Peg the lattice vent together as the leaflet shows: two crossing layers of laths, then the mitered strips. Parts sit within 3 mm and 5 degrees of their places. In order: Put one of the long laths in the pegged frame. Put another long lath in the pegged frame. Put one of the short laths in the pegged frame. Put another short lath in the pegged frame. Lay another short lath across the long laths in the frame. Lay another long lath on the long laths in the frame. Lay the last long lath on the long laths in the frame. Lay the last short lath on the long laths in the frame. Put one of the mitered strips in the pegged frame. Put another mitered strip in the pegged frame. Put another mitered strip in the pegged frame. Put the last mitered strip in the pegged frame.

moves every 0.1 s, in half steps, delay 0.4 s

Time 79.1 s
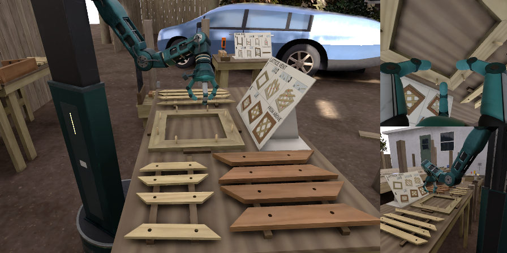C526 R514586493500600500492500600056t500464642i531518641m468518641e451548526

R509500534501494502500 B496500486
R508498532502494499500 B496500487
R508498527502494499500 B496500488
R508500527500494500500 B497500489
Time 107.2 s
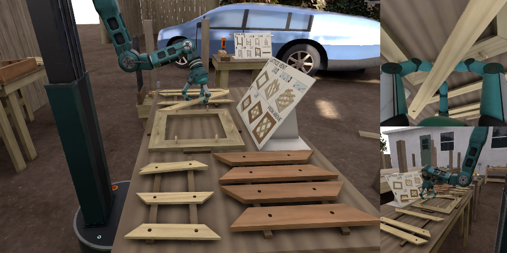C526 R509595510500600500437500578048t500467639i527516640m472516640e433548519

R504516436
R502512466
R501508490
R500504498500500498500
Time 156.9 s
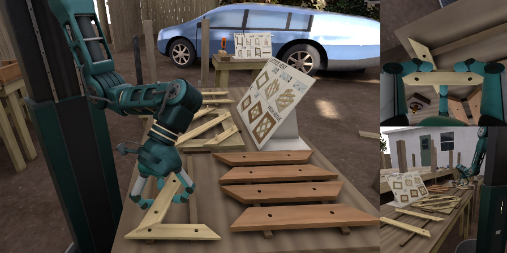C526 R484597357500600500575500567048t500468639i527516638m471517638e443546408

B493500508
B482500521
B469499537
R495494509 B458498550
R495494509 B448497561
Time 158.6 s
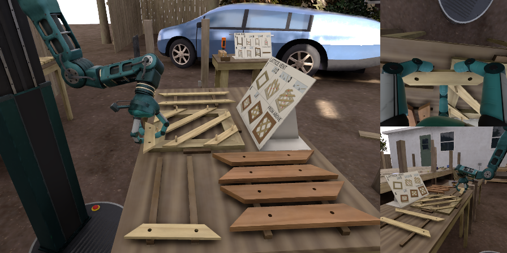C526 R462596432500600500536500593048t500468639i527516638m471517638e404546457

R506502500 B533501542
B543502555
R505502502 B550503565
B557503571
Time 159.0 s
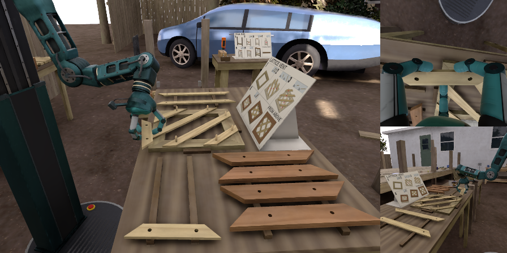C526 R460596436500600500532500595048t500468639i527516638m471517638e401546459

B561504576
R502500502 B564505580
B564505580
R500500504 B562505576
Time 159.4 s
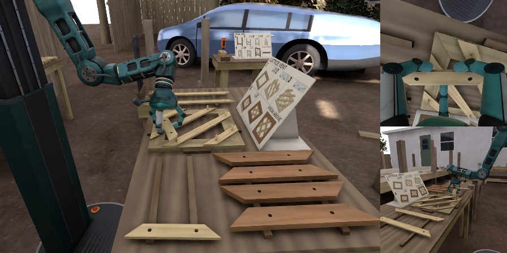C526 R480597448500600500518500598048t500468639i527516638m471517638e418546463

B558504571
B552503563
B545503553
B535502543
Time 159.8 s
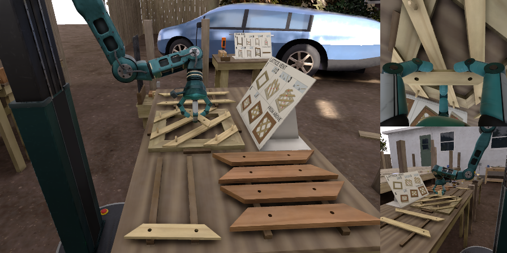C526 R507597473500600500496500600048t500468639i527516638m471517638e443546473

R496498497 B524501528
B512501513
R495496495
hold
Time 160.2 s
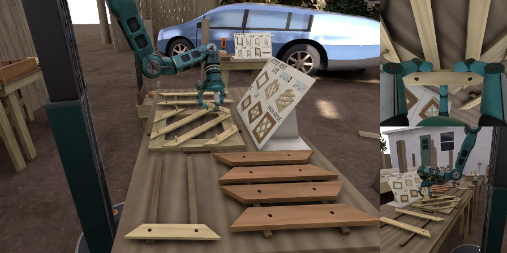C526 R526597499500600500477500597048t500468639i527516638m471517638e462546487

hold
hold
hold
hold
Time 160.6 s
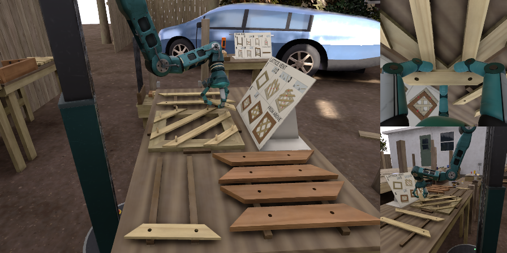C526 R530597507500600500472500596048t500468639i527516638m471517638e468546491

hold
R498498498
hold
hold
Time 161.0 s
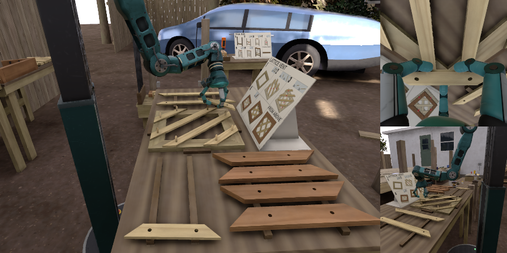C526 R530597506500600500472500596048t500468639i527516638m471517638e467546491

R498506510500498500500 B500500500
R496512518
R494516519500496500500
R497514516
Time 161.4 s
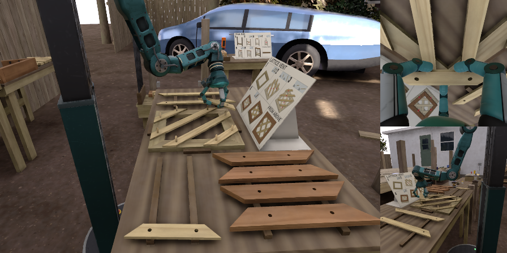C526 R530597506500600500472500596048t500468639i527516638m471517638e467546491

R496510509500498500500
R499504504
R500502500
hold
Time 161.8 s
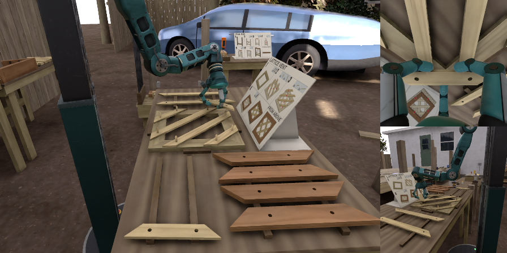C526 R529599509500600500470500596048t500468639i527516638m471517638e467546492

hold
R500502500
R500506500
R502510500
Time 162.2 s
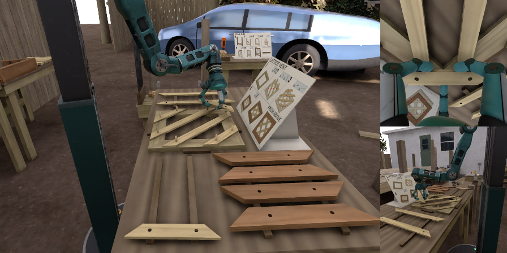C526 R529600510500600500470500595048t500468639i527516638m471517638e467546492

R502512500502500498500
R502512500
R500512500
R500510500
R500510500
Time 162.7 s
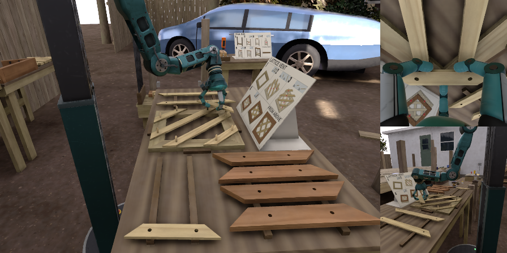C526 R529601510500600500470500595048t500468639i527516638m471517638e467546492

R500508500
R500508500
hold
hold
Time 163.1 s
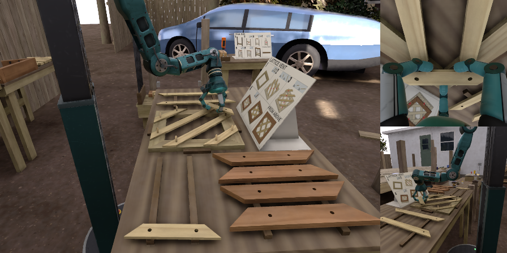C526 R529604510501600501470499595048t500468639i527516638m471517638e467546492

hold
R500502500t500503499i495497498m507496497
R500506500t500504499i494497498m508495497
R500510500
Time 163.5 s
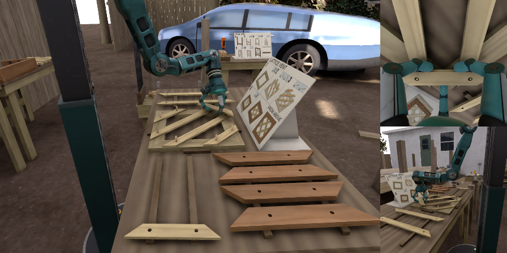C526 R529605510501600501470499595048t500468639i527516638m471517638e467546492

R500512500t500504498
R500510500t500501501i498499500m505497499
R500506500t500496504i503502504m500500503
Rt500494505i507504507m496502506
R500496500t500492505i507504506m496502505
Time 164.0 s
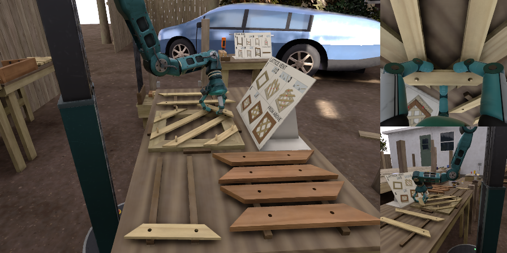C526 R529607510501600501470499595046t500469639i526515637m471517638e467546492

R500494500t500493502i506504504m496502504
R500494500t500491502i506504503m499501501
R500494500t500493499i507504503
Rt500495498i508505503
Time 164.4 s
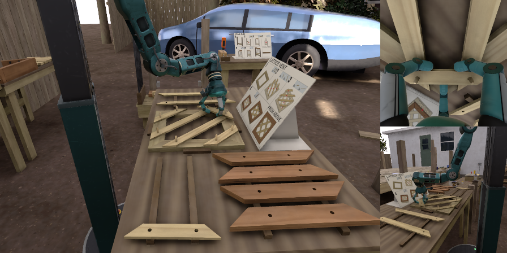C526 R529608510501600501470499595051t500467642i529516641m470518642e467546492

Rt500499497
Rt500501501i505503501
R498500500t500501503
R498490500
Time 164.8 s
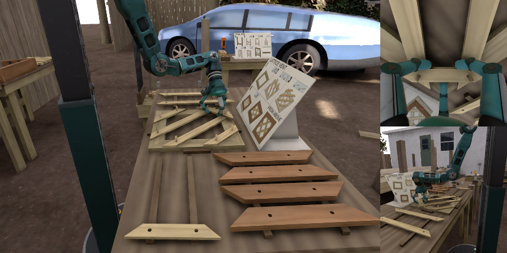C526 R529607510501600501470499595059t500462643i532518645m467519645e467546492

R497478503500498500500t500503499i500500497m502499497
R492458519500490500500t500504500i494497499m504498499
R481444539500478500500t500508497i487493496m510494497
R464448570500460500500t500500499i497498498m500500499
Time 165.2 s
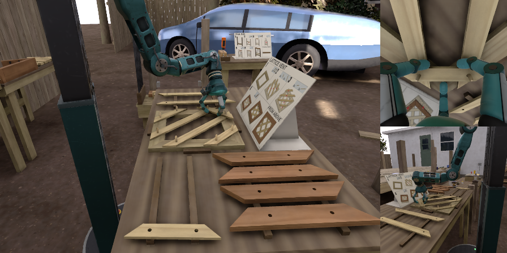C526 R529607510501600501470499595061t500461643i534519645m467519645e467546492

R450462600498446500500t500501500i497498498m502499498
R440482616498436500500t500503500i495497497m505497497
R439500620500434502500t500498500i503502500m497502500
R443520612500438502500
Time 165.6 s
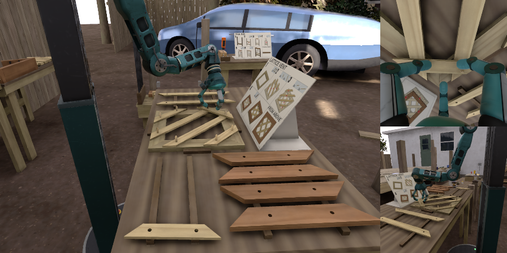C526 R527599514500600501462499593053t500466643i531518644m471517643e466546493

R452532598502446500500
R465532566502464500500
R482524537502480500500
R495514515
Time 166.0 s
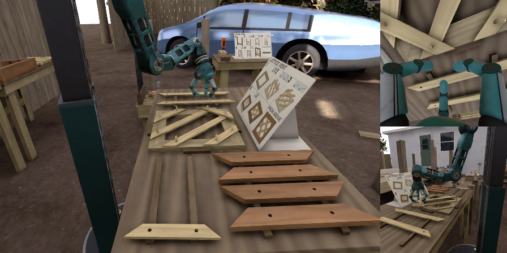C526 R515594536500600500427500569045t500468642i526515641m474515640e461546498

hold
hold
hold
hold
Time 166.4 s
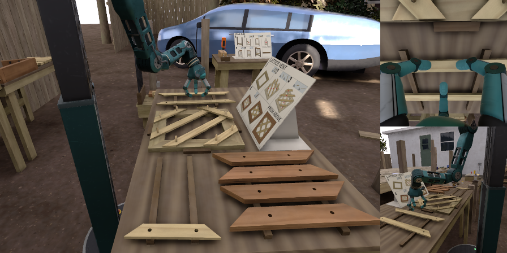C526 R507600551500600499411501545056t500464642i531518642m469518642e458545502

R500512498
R500524498
R498536498
R500540500
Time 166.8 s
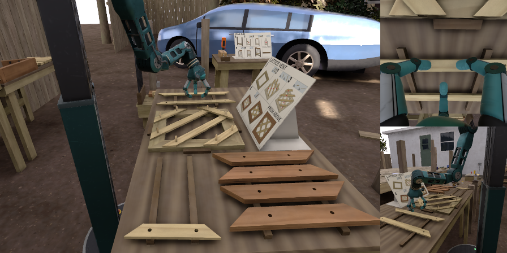C526 R507601551500600500411500545056t500464642i531518642m469518642e458545502

R500534500
R500522500t500502498i498499496m502499496
R500514500t500503498i498499500m502499500
R500510500t500505498i495497499m505497499
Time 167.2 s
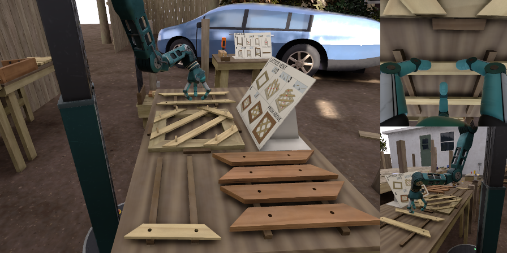C526 R507605551500600500411500545056t500464642i531518642m469518642e458545502

R500508500t500502498i500500499m501500500
R500510500t500500501i497498498m503498498
Rt500501500i496498497m505497497
hold
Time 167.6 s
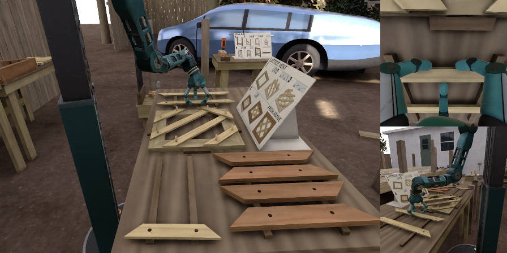C526 R507611551500600500411500545053t500466640i530517640m470517640e458545502

Rt500503498m505497497
hold
Rt500502499
hold
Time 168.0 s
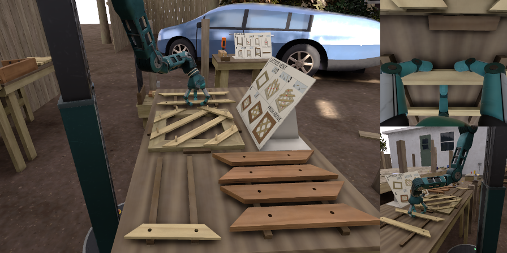C526 R507612551500600500411500545050t500467640i528516639m471517639e458545503

hold
R500496500
R500492500
R498480500
R495466497
R481454492500508500500
R467450481500518500500m504497498
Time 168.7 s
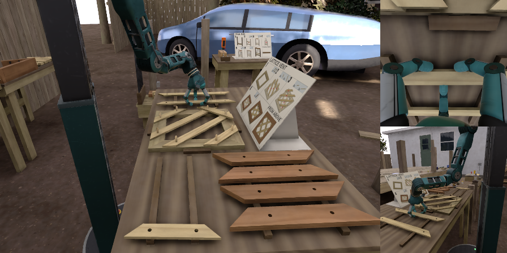C526 R507612551500600500411500545048t500468639i528516639m471517639e458545503

R462458451500530500500m504497498
R466470421500540500500t500502499m504497498
R486482395500546502500m504497498
R508490381500546502500m504497498
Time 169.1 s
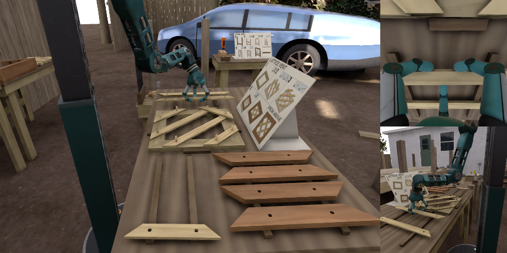C526 R506606550500600500412500547048t500468639i527516639m471517639e457546501

R523496376498544502500i498499499m504497498
R529500375498542502500m504497498
R533502376498540500500m504497498
R535502379498538500500m505497498
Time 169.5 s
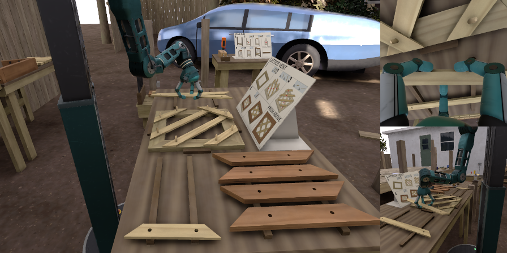C526 R500599536501600501427500568048t500468639i527516638m471517639e452549491

R532502392498534500500
R528504410498528500500
R519508441498518500500
R511508470498508500500
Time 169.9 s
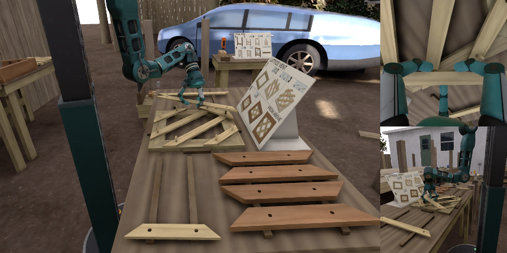C526 R505598510500600501451499587048t500469639i527516638m471517639e448550481

R504506491
hold
R500502500
hold
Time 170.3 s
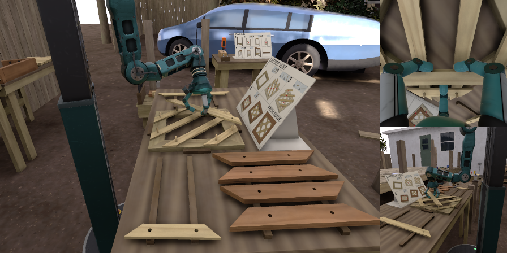C526 R511599492500600501469499595048t500469639i527516638m471517639e447550479

Rm505496498
Ri498500500m505496498
Rm505496498
Rm504496498
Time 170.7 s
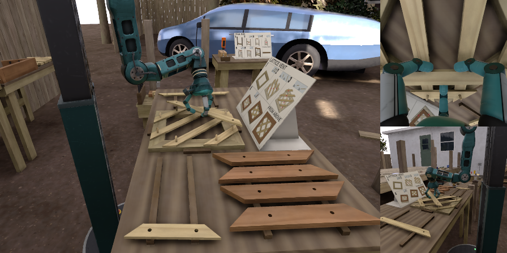C526 R511600490500600500470500595048t500469639i527516638m471517639e447550479

Ri498499499m504497498
R500502500m504497498
R500504498m504496498
R500508498502500500500i498500499m504496498
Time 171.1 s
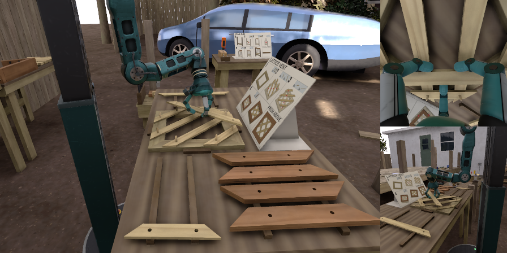C526 R511600490500600500470500595048t500469639i528516639m471517639e447550479

R500510500i498500499m504496498
R500510500i498500499m504496498
R500510500i498500499m504496498
R500512500i498500499m504496498
R500512500i498500500m504496498
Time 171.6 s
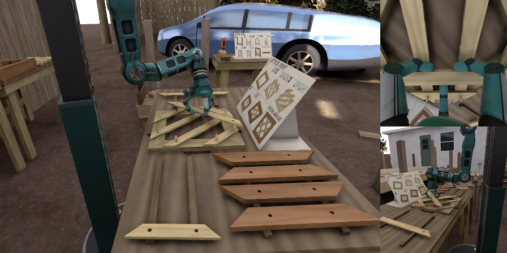C526 R511601490500600501470499595048t500469639i528516639m471517639e447550479

R500508500i498500500m504496498
R500504500i498500500m504496498
R500502500i497500499m504496498
Ri497500499m504496498
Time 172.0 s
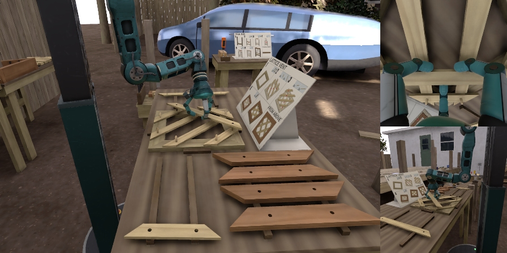C526 R511604490500600501470499595048t500469639i528516638m471517639e446550479

Ri497500499m504496498
Ri498500499m504496498
R500500500502500500500t500503499i496499499m505496498
R500504500t500504498i494498498m507495497
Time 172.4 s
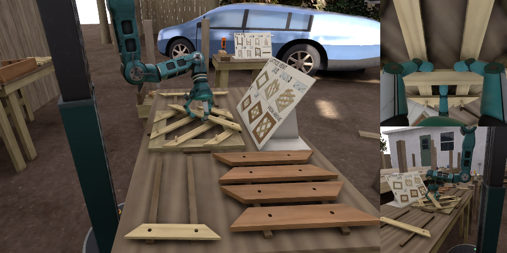C526 R511605490500600501470499595048t500469639i528516639m471517639e446550479

R500508500i494498498m508494497
R500512500t500504497i494498497m508494496
R500514500t500503498i496499498m506495497
R500510500t500501500i499500500m502498499
R500506500t500499502i501501502m500500501
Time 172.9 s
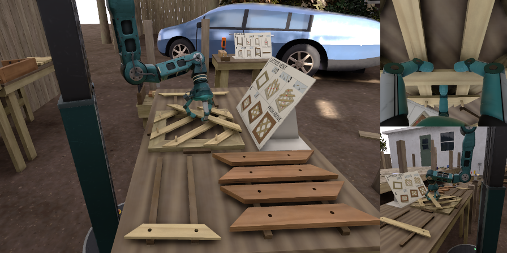C526 R511605490499600502470498595047t500469638i527516639m471517639e446550479

R500500500t500498503i502501503m499501502
R500496500t500497504i502501504m499501504
R500494500i502501504m498501504
R500494500t500498503i502501504m498501504
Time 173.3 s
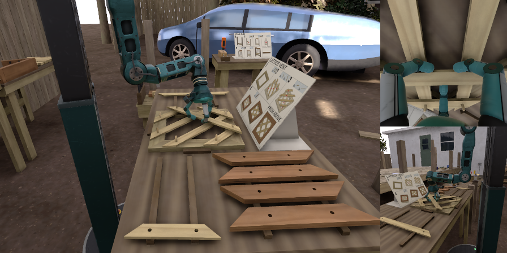C526 R511608490499600502470498595046t500470637i526515638m471517639e446550479

hold
Rt500497502i502501501
Rt500497501i502501500
Rt500497501i502501500
